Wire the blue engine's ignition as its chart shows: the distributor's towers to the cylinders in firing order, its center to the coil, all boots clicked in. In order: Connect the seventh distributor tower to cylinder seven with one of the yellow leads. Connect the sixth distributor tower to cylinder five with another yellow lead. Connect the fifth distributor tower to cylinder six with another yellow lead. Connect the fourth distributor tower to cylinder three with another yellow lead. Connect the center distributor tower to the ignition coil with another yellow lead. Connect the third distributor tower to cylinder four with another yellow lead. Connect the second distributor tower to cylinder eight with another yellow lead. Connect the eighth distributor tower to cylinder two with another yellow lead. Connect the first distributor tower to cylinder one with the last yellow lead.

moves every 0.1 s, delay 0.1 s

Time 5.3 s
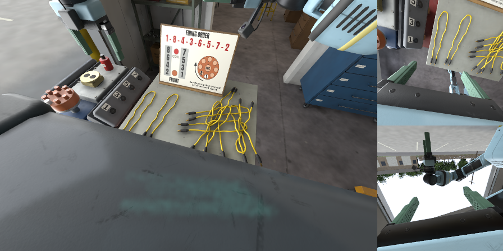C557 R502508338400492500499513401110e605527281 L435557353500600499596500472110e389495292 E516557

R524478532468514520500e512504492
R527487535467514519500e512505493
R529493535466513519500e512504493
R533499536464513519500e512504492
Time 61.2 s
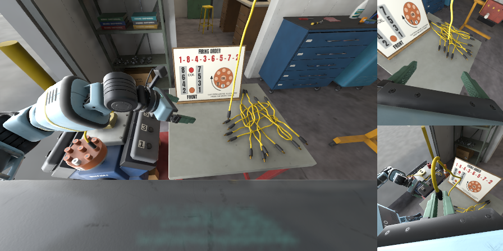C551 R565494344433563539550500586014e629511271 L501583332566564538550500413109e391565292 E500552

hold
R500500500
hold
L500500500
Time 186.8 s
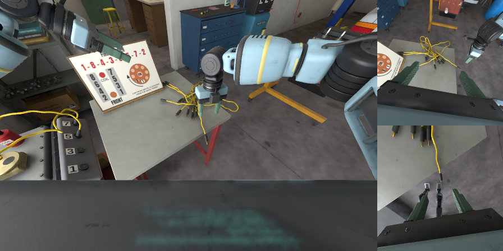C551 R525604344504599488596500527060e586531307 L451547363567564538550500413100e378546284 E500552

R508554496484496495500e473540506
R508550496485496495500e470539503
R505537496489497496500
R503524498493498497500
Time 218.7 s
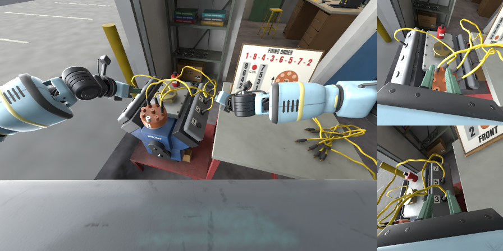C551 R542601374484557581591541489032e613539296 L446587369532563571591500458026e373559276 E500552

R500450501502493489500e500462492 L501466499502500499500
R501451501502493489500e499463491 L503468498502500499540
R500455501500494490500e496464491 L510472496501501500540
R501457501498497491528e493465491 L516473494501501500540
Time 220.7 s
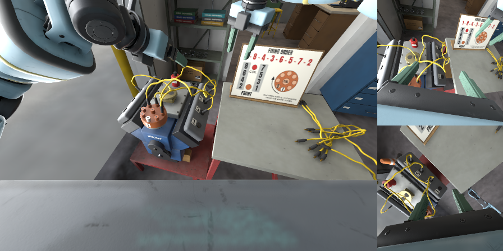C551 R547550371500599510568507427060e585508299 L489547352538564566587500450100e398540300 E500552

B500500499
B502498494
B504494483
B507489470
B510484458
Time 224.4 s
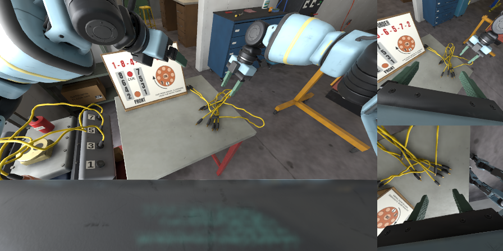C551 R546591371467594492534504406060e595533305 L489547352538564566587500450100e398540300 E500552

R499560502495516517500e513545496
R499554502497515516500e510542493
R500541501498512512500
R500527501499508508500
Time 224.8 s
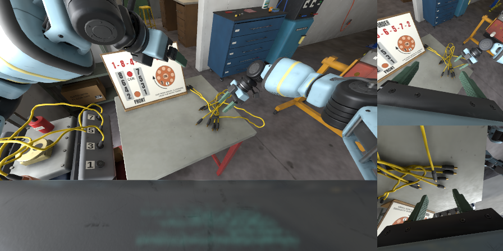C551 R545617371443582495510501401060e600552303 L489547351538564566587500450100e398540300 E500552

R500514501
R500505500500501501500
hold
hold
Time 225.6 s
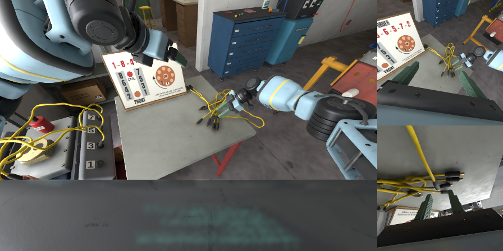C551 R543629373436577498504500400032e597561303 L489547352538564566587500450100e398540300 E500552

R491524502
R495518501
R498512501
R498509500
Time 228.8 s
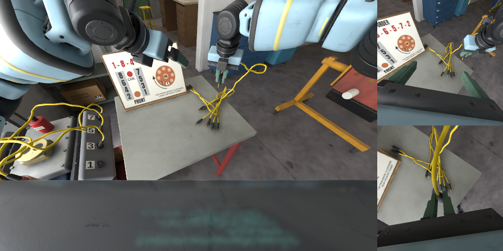C551 R536575371507597524595500470014e584515303 L489547351538564566587500450110e398540300 E500552

R492458502519475497500e522478482 L500504500
R492461502519475499500e524485484 L500511500
R491459502520475501500e527488483 L500512500
R490459501519475503500e528494484 L501517500
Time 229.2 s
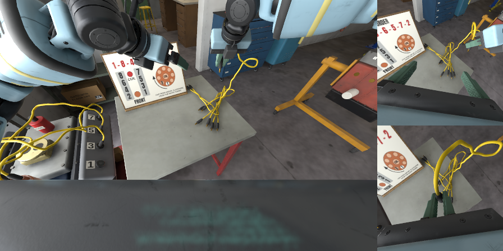C551 R533557372496585552600500508014e593506296 L489550352538564566587500450110e398542300 E500552

R489459500518476505500e529500485 L501522501
R490456500517478506500e527501485 L501524501
R492458500514481506500e521502488 L500528500
R494456500510487504500 L500528500
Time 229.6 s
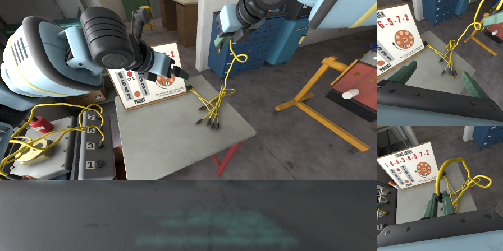C551 R528539372470569566591500541014e605505289 L489560352538564566587500450110e397546299 E500552

R496456500505493502500 L500527500
R498457500502497501500 L500529501
R500456500 L500528501
R500455500e488484497 L500525501
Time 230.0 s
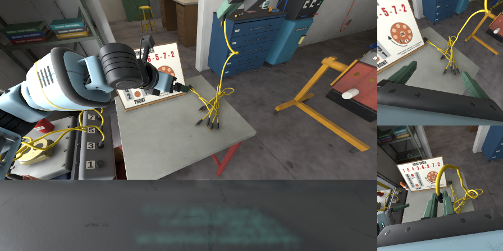C551 R527520372461563567587500550014e607503287 L490572352539564566586500450110e396554298 E500552

R500455500e486482495 L501523500
R500456500 L500519500
R500459500 L500515500
R500468500 L500510500
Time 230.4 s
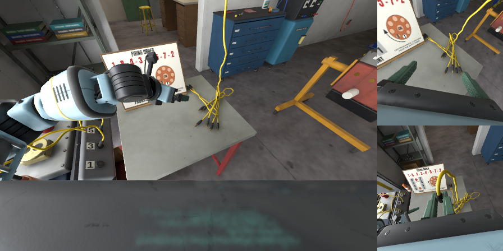C551 R527501371461563567587500550014e601496285 L490581352538564566587500450110e395559297 E500552

R500479500 L500507500
R500490500 L500503500
hold
hold
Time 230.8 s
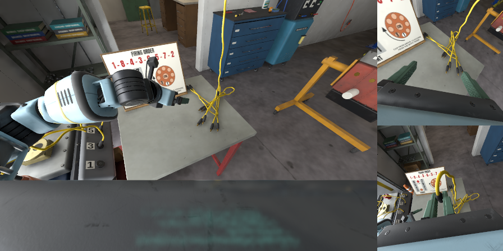C551 R527493371461563567587500550014e597493285 L490583352539564566587500450110e395561296 E500552

hold
hold
hold
hold
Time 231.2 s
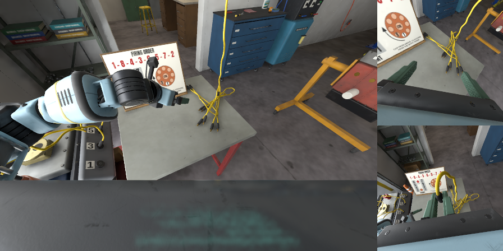C551 R527493371461563568587500550014e597493285 L490583352538564566586500450110e395561296 E500552

hold
hold
hold
hold
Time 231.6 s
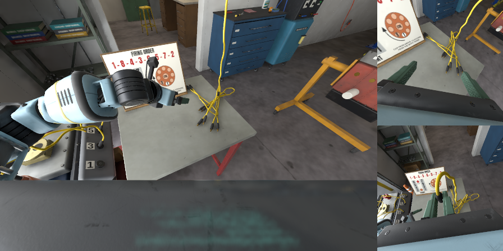C551 R527493371461563568587500550014e597493285 L490583352539564566586500450110e395561296 E500552

hold
hold
hold
hold
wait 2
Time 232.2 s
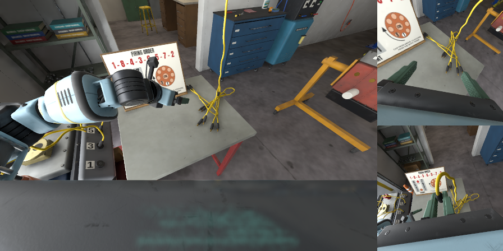C551 R527493371461563568587500550014e597493285 L490583352539564566586500450110e395561296 E500552

hold
R500494500501500501500 L500496500
R500488499502500501500 L500490500
R500478498503500502500 L500482499e500487502
R501470498505500502500 L500475499e500482503
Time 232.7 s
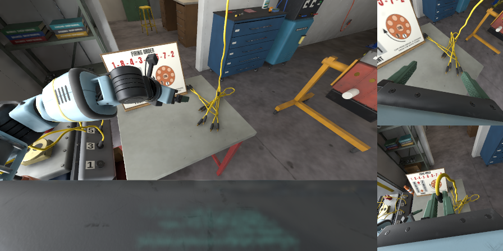C551 R527490371461561568587500550014e597493285 L490580352538564566587500450110e395560296 E500552

R501463498506500503500 L500467499
R501464499505500503500 L500464499
R501464499505500503500e489489495 L500465500
R501467500505501502500e489489493 L500471500
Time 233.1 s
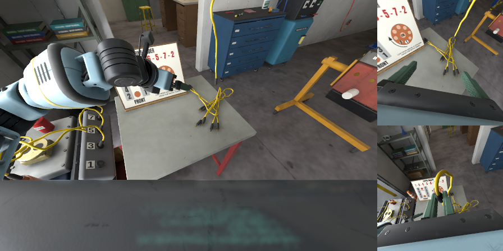C551 R527475371458554573587500550014e593490284 L490566352538564566587500450110e396552298 E500552

R500476499504501502500 L500480500
R500485499 L500487500
R501492500501500501500 L501493500
hold
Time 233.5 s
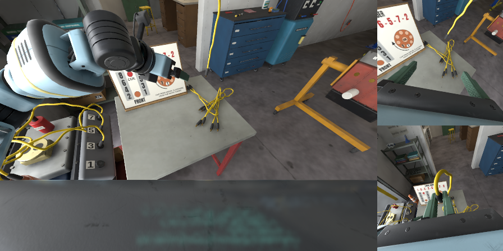C551 R528466370457550575587500549014e590486282 L490558352538564566586500450110e397547299 E500552

hold
hold
hold
hold
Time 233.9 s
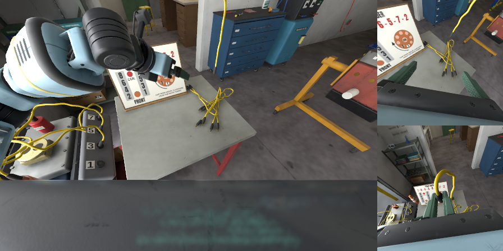C551 R528465370457550575587500549014e589486282 L490558352538564566587500450110e397547299 E500552

hold
hold
hold
hold
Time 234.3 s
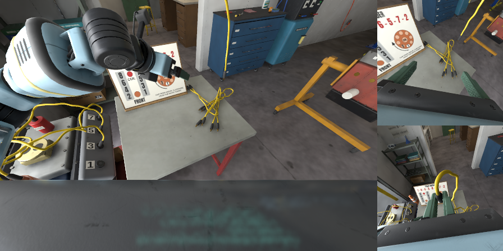C551 R528465370457550575587500549014e589486282 L490558352538564566587500450110e397547299 E500552

hold
hold
hold
hold
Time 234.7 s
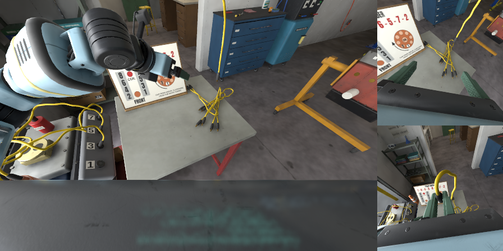C551 R528465370457550575587500549014e589486282 L490558352538564566587500450110e397547299 E500552

hold
hold
hold
hold
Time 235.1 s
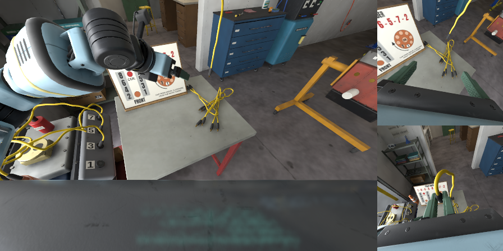C551 R528465370457550575587500549014e589486282 L490558352538564566587500450110e397547299 E500552

hold
hold
hold
hold
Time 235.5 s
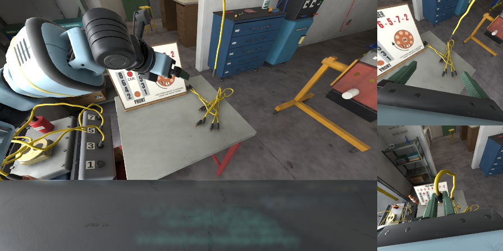C551 R528465370457550575587500549014e589486282 L490558352538564566587500450110e397547299 E500552

hold
hold
hold
hold
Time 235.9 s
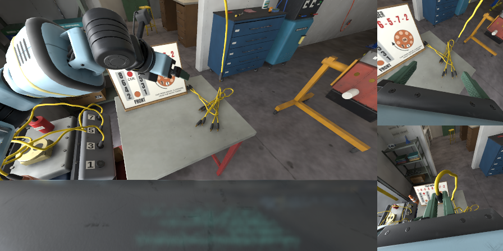C551 R528465370457550575587500549014e589486282 L490558352538564566587500450110e397547299 E500552

hold
hold
hold
hold
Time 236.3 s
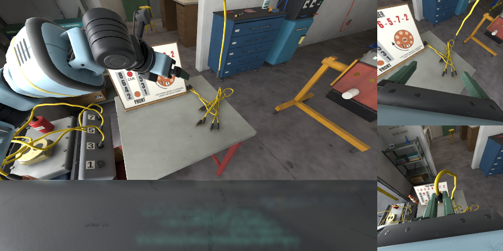C551 R528465370457550575587500549014e589486282 L490558352538564566587500450110e397547299 E500552

hold
hold
hold
hold
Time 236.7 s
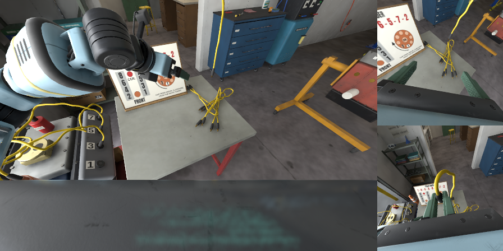C551 R528465370457550575587500549014e589486282 L490558352538564566587500450110e397547299 E500552

hold
hold
hold
hold
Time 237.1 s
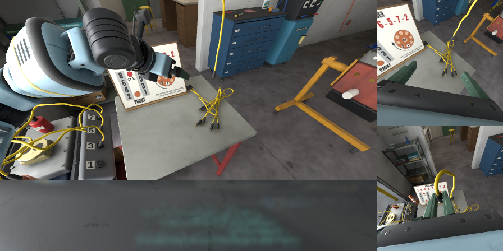C551 R528465370457550575587500549014e589486282 L490558352538564566587500450110e397547299 E500552

hold
hold
hold
hold
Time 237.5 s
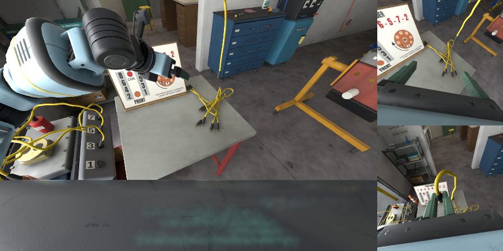C551 R528465370457550575587500549014e589486282 L490558352538564566587500450110e397547299 E500552

hold
hold
hold
hold
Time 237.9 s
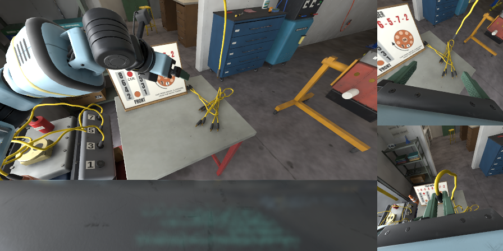C551 R528465370457550575587500549014e589486282 L490558352538564566587500450110e397547299 E500552

hold
hold
hold
hold
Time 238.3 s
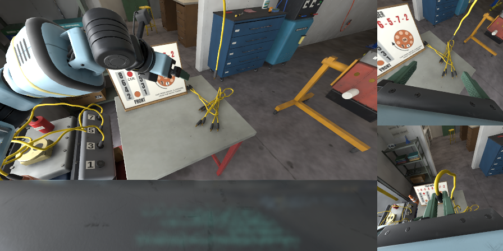C551 R528465370457550575587500549014e589486282 L490558352538564566587500450110e397547299 E500552

hold
hold
hold
hold
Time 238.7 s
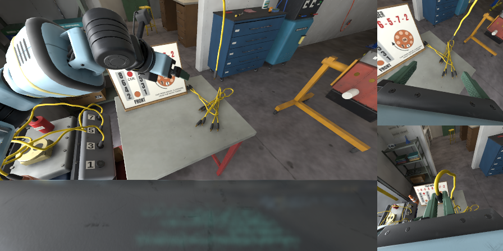C551 R528465370457550575587500549014e589486282 L490558352538564566587500450110e397547299 E500552

hold
hold
hold
hold
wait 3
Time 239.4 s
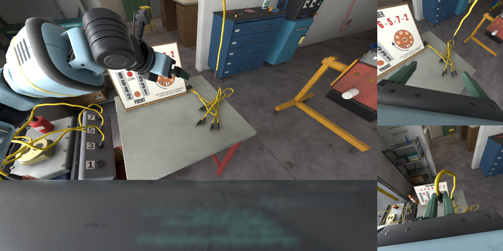C551 R528465370457550575587500549014e589486282 L490558352538564566587500450110e397547299 E500552

hold
hold
hold
hold
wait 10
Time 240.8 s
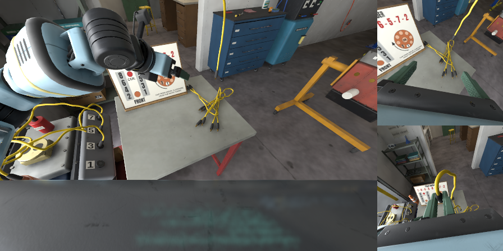C551 R528465370457550575587500549014e589486282 L490558352538564566587500450110e397547299 E500552

hold
hold
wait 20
R497500499 L501503503
R494500498 L503506506
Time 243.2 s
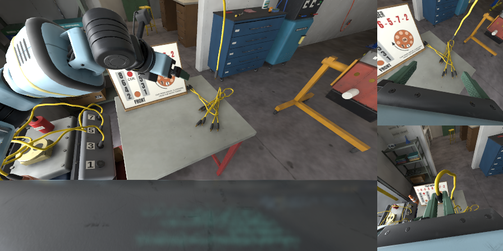C551 R528465370457550575587500549014e589486282 L490558352538564566587500450110e397547299 E500552

R490500497 L506511511
R487499495 L508514514
R484499494 L509516516
R483499494 L510516517
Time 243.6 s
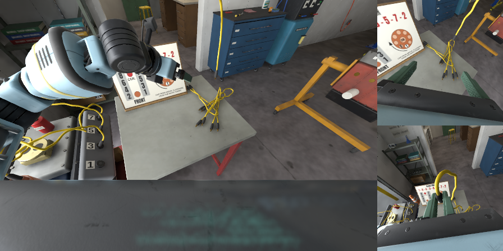C551 R523465369457550575587500549014e588486282 L493563357538564566587500450110e400549301 E500552

R483500494 L510517517
R484500494 L510517517
R484500494 L510517517
R483499494e491495497 L510517517e511505504
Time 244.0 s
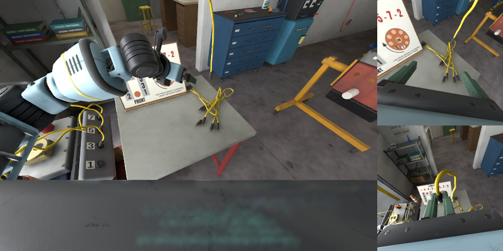C551 R516465366457550575587500549014e585484282 L497571364538564566586500450110e405553303 E500552

R483499494e491494496 L510517517
R484499494 L509516517
R484501494 L510518517
R484500495 L510517518
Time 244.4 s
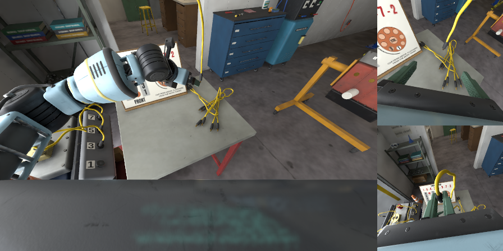C551 R508465364457550575587500549014e581482281 L502579372538564566586500450110e410556305 E500552

R485499495 L511516518
R488500495 L511516519
R493500497501500500500 L513517522
R497500499 L515516526500500500465
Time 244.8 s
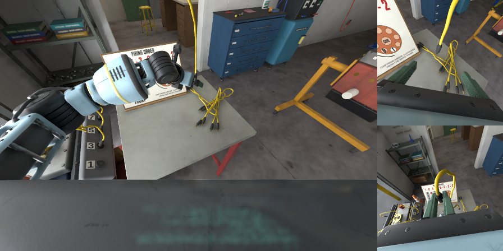C551 R502465361457550575587500549014e577481281 L507587382538564566586500450110e420560307 E500552

L515514526
R500500500 L514512524
L511508519
L508505513
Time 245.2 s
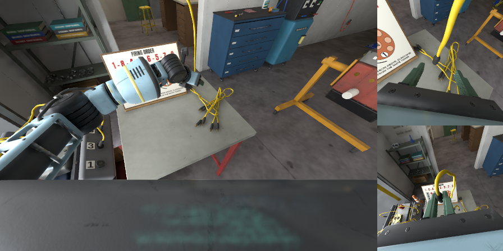C551 R502466361457550575587500549014e577481281 L513592391538565566586500450075e428561308 E500552

L504502509
L503501505
hold
L500500501
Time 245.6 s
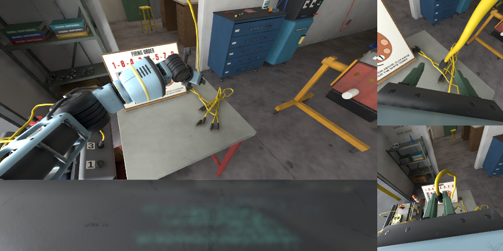C551 R502465361457550575587500549014e577481281 L515593394538564566586500450075e434561309 E500552

hold
L500500500
hold
hold
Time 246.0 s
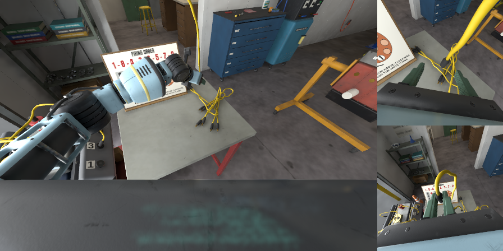C551 R502465361457550575587500549014e577481281 L515593394538564566586500450075e434561309 E500552

hold
hold
hold
hold
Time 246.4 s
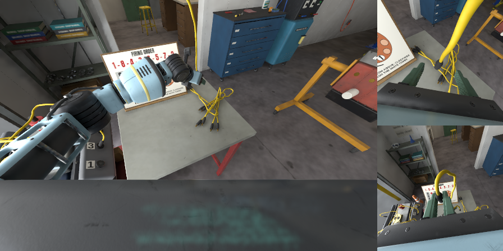C551 R502466361457550575587500549014e577481281 L515593394538564566586500450075e434562309 E500552

hold
hold
hold
hold
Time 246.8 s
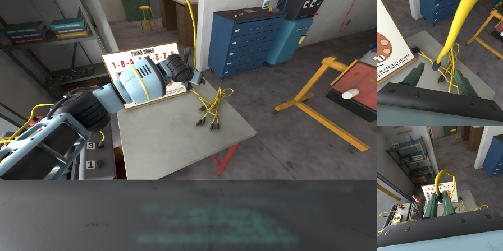C551 R502465361457550575587500549014e577481281 L515593394538564566586500450075e434562309 E500552

hold
hold
hold
hold
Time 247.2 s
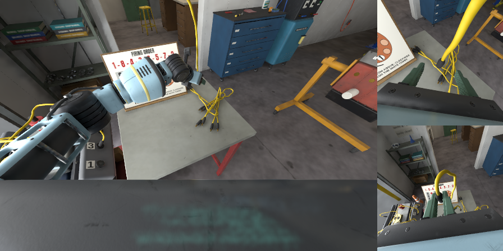C551 R502465361457550575587500549014e577481281 L515593394538564566586500450075e434562309 E500552

hold
hold
hold
hold
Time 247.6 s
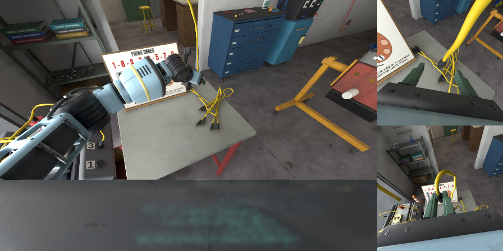C551 R502465361457550575587500549014e577481281 L515593394538564566586500450075e434562309 E500552

hold
hold
hold
hold
hold
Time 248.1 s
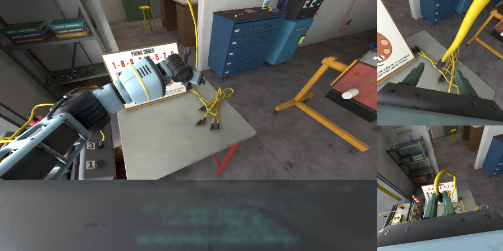C551 R502465361457550575587500549014e577481281 L515593394538564566586500450075e434562309 E500552

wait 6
L502498504502501500500
L503497508505501500461
L504496510506500500500
L503497509505500500500e505497501
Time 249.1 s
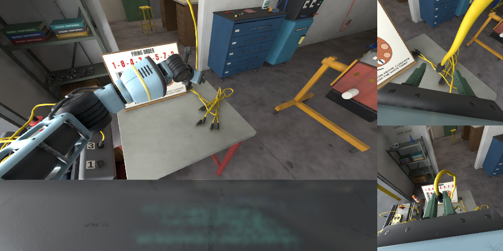C551 R502465361457550575587500549014e577481281 L515592397539561569586502449060e435562309 E500552

L502498506503500500500e503496501
hold
L500500500
L500499500500500500464
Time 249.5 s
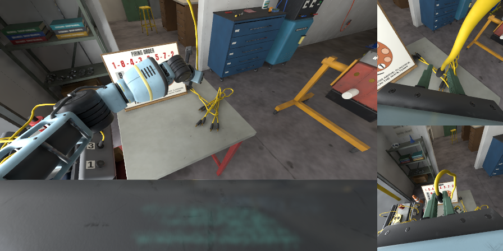C551 R502466361457550575587500549014e577481281 L516592399539559571586504449036e436561309 E500552

hold
hold
hold
hold
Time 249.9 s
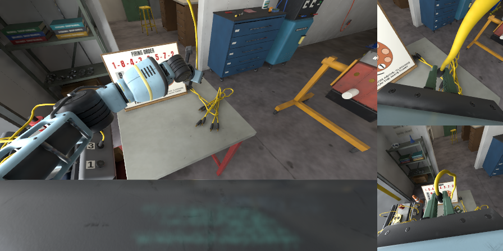C551 R502465361457550575587500549014e577481281 L516591399539559571586504449015e436561309 E500552

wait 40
R498505498500499500500 L492497501
R495513496499497500500 L483492502500499500500
R490524492499494499500 L469486504499499500500
R486533489499492499500e516506503 L459481504498499500500
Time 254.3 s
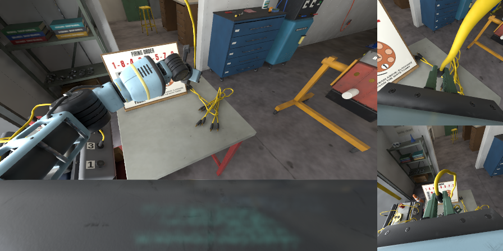C551 R501468361456550574586500551014e578482282 L513590399538559571586504450014e433560309 E500552

R483540486498491499500 L450477506
R482544484497491498500 L448476505498499500500e465486494
R482544483498490498500 L447475506e468483493
R482545484498490498500 L448476506498498501500e471485492
